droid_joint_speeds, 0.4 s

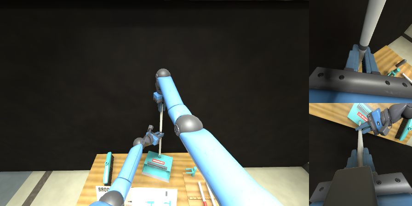R joints -15 78 34 0 -111 166, 730 -44 610, 0 0 -100, -49 87 0, 15. L joints -14 27 63 50 -36 124, 733 -47 369, 68 -63 -38, -68 -73 0, 15. Torso joints 687. Base. Head 0 34. Camera 119 0 1075, 82 0 -57, 0 -100 0

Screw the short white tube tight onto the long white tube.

[0.01, 0.02, -0.05, 0.02, 0.02, 0.00, 0.40, 0.00, 0.00, -0.01, 0.00, 0.01, 0.01, 0.40, 0.000, 0.000, 0.000, 0.000, 0.00, 0.00]
